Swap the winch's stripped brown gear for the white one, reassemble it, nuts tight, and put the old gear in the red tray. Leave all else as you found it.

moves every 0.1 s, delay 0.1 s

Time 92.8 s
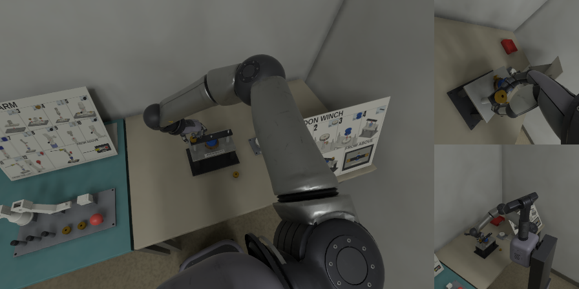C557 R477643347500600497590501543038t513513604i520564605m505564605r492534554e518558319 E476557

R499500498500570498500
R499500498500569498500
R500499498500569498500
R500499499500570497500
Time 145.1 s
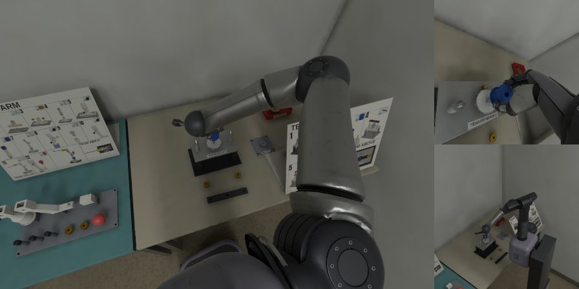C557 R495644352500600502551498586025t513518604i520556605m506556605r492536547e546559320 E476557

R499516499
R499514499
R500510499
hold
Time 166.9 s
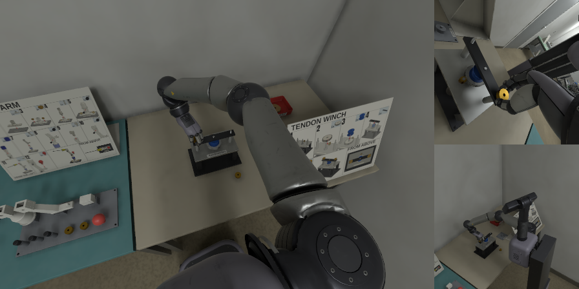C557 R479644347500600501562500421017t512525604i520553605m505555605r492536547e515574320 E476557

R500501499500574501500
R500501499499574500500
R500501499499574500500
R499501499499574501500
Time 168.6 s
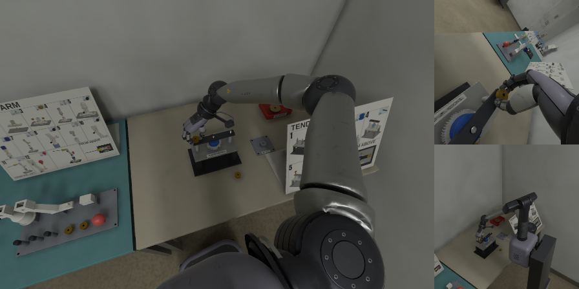C557 R479644346500600502411501455020t514523604i520555605m505556605r492536547e553568319 E476557

R499499499500430498500t499492500i500508500m500508500r500499502
R499499498500428498500i500508500r500499504
R499498498500427497500r500499504
R499498498500426497500i500502500r500499505
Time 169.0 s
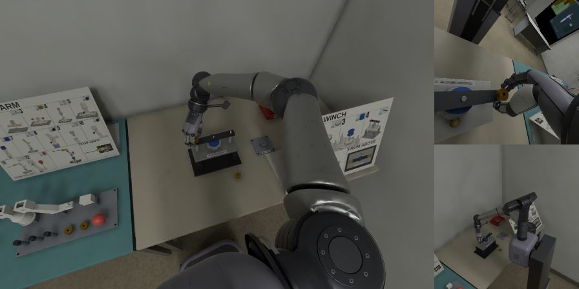C557 R479644346500600504463503407033t513517604i520563605m505563605r492535549e536573322 E476557

R499498498500426497500r500499505
R499499499500426497500
R499498499501426497500t500499501
R500499499501426496500
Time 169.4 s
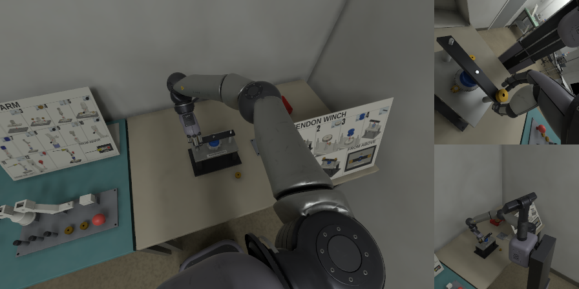C557 R479644346499600503543503410038t512515604i520565605m505565605r492534555e520574321 E476557

R500498499501426496500
R500499499501427497500
R499499499501427497500
R500499499500427497500
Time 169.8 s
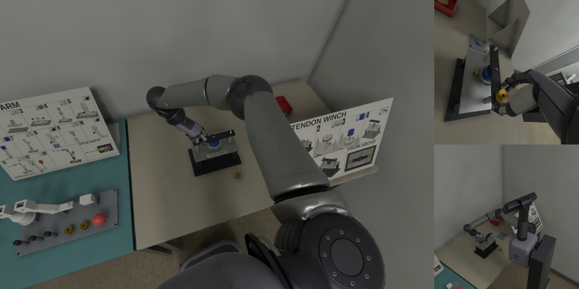C557 R479644347499600504595502470039t512514605i520565605m505565605r492534555e515568320 E476557

R500499499500426497500
R500498498500426497500
R499499498500426497500
R499499498500427497500
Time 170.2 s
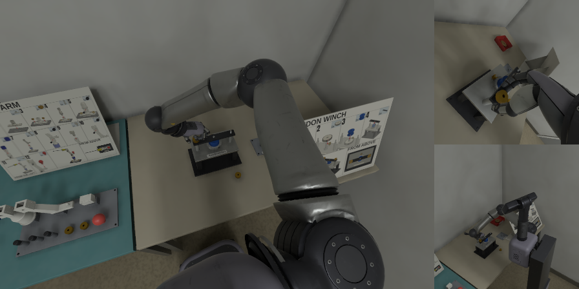C557 R480644347499600503587499549039t512514605i520565605m505565605r492534555e520559320 E476557

R499499498500427498500
R499499498500427498500
R500499497500429498500
R500499497499442498500e540492495
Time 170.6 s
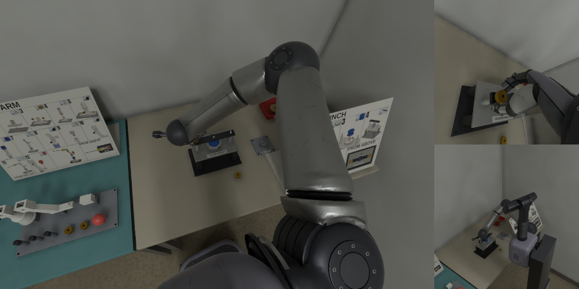C557 R479644347499600503523497597039t512514605i520565605m505565605r492534555e532552319 E476557

R500499498497458499500
R499500499497476500500
R499500500498489500500
hold
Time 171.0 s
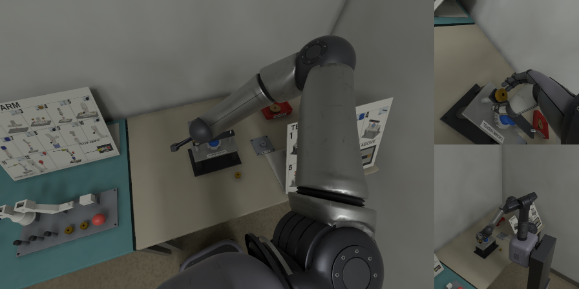C557 R479644346500600500469500595039t512514605i520565605m505565605r492534555e542549318 E476557

hold
hold
R499499499500502500500t500505500i500496500m500496500
R499499499500504500500t500513500i500488500m500488500
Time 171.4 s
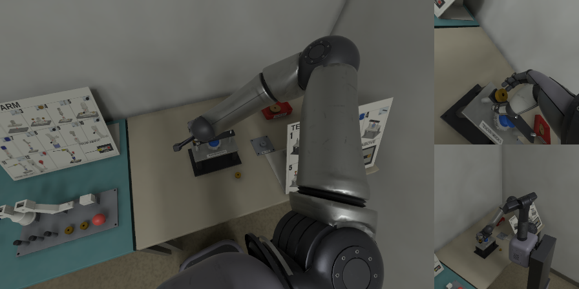C557 R479644347500600500466500594038t512514605i520565605m505565605r492534555e543549318 E476557

R499500499500505500500i500488500m500488500
R499500499500505500500t500504499i499498500m500498499
R499500499500506500500t501510497i499497499m500497498r500500499
R499499499500511500500t502518494i498494498m500494497r500500497
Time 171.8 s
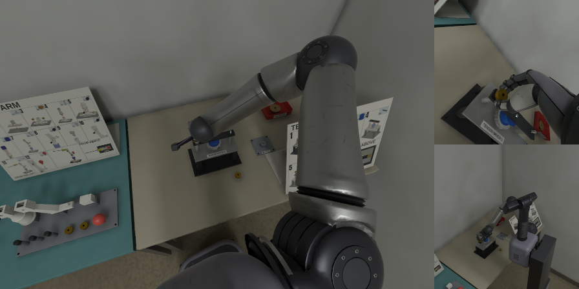C557 R479644347500600500471500596022t512522605i520556606m505556605r492534555e542549318 E476557

R499499500500529500500t502521493i499490497m500491497
R499499500500549500500
R499499500500565499500t503520493i499490497m499491497r500500498
R499499500501572499500r500500498
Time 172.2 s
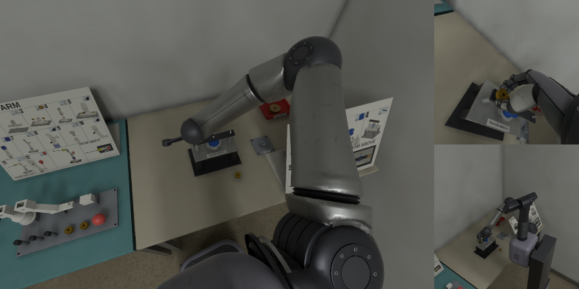C557 R479644347499600499504501600018t512524604i520554605m505555604r492534552e537550319 E476557

R500499500501575499500t504521493r500500498
R500499500501575499500r500500498
R500499499500576500500
R500499499500576500500r500500498
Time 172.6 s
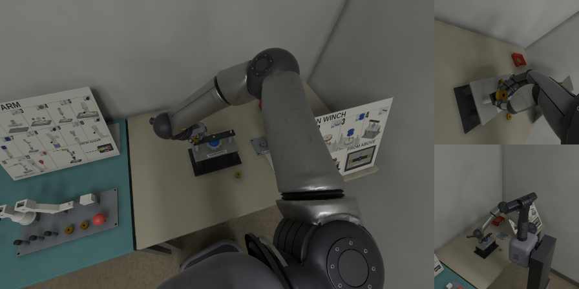C557 R479644347500600500569500572017t511524604i520553605m504554604r492534550e523555320 E476557

R500499499500576500500
R500499499500575500500
R500499499500575500500r500501499
R500499499500576500500
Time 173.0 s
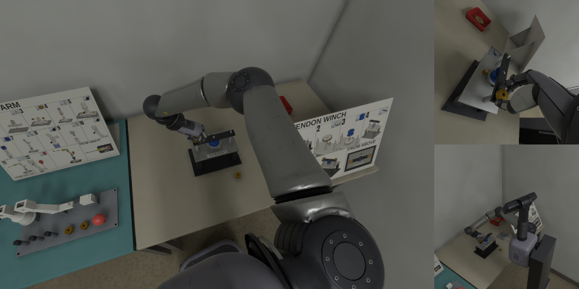C557 R479644346499600500599501487017t511524604i521554605m504554604r492534548e515564319 E476557

R500499499499576500500
R500499499499576500500
R501499499499575500500t505520493m501492497r500501499
R501499499500575500500
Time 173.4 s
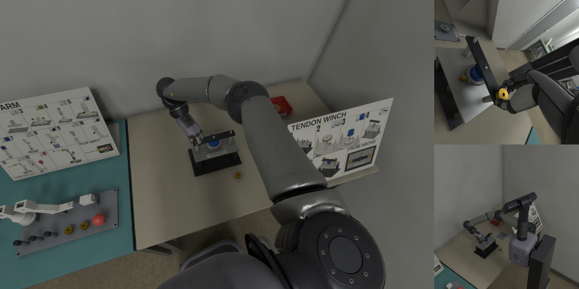C557 R479644346500600500556501417017t512525604i521554605m504554604r492535548e515572320 E476557

R501499499500575500500
R501499499500575500500
R501499499499575500500
R500499499499575500500
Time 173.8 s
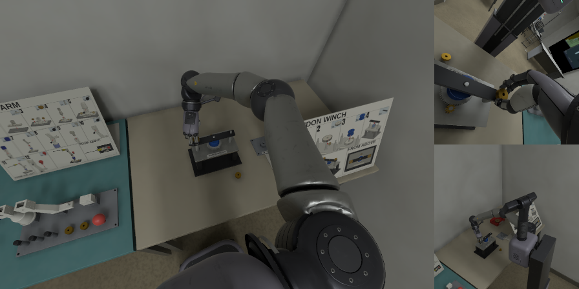C557 R479644346500600501477501403017t512525604i521554605m505554605r492536547e528573322 E476557

R500499499500575501500
R500499498500572501500
R500498498500553502500
hold
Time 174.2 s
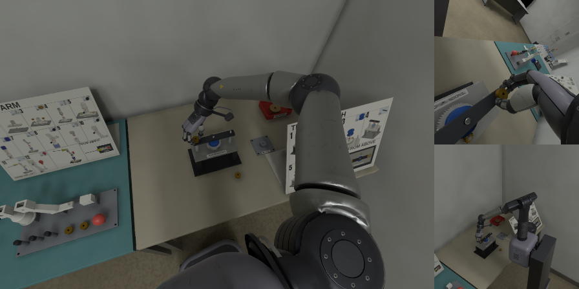C557 R479644347501600500414501450017t513525604i521555605m505554605r492536547e547569321 E476557

hold
hold
Rt503516495i497491497m500493497r500501500
hold
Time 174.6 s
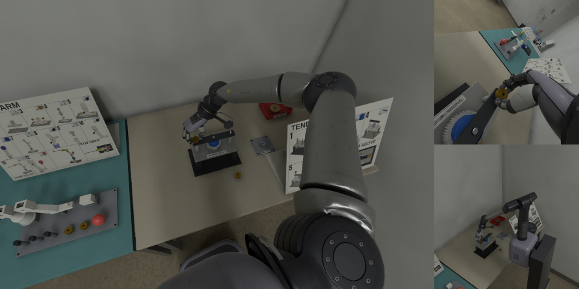C557 R479644346500600500406500465017t513525604i521555605m505554605r492536547e553566319 E476557

R499498498501498500500t501509498i499495499m500496499
R499498498502495500500t500501500i501500500m500499500r500499500
R500498498503482499500t500499500i501501500m500502500r500499500
R500499498502461499500t500498500i500503500m500503500
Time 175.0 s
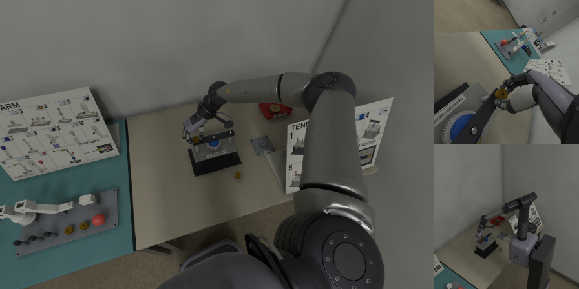C557 R479644346500600501407500463019t513524605i521555605m505554605r492536547e553566319 E476557

R500499498501443499500t500497500i500504500m500504500
R499499499500432499500t500492500i500508500m500508500r500499502
R498499499500428499500t500492500i499506500r500499504
R498499499500427498500r500500506
